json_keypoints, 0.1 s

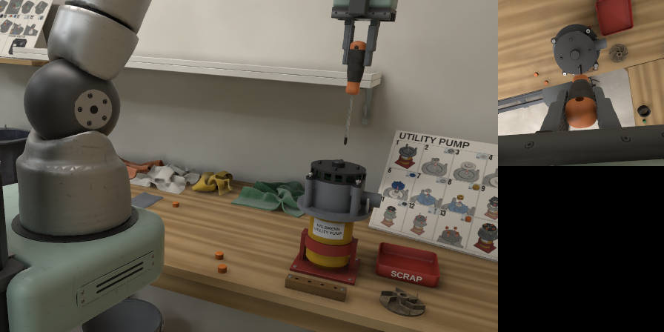R 512 -228 456, 0 1 -100, -1 -100 -1, 31. Base. Camera -325 -480 448, 84 48 -25, 51 -86 7
{"arm": {"points": [512.7, -228.9, 576.1, 512.5, -202.7, 456.2, 512.2, -253.5, 455.9]}, "base": [0.0, 0.0, 0.000]}

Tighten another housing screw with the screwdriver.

{"arm": {"points": [503.3, -241.2, 575.5, 494.6, -221.6, 455.6, 512.7, -258.9, 455.3]}, "base": [0.0, 0.1, 0.000]}
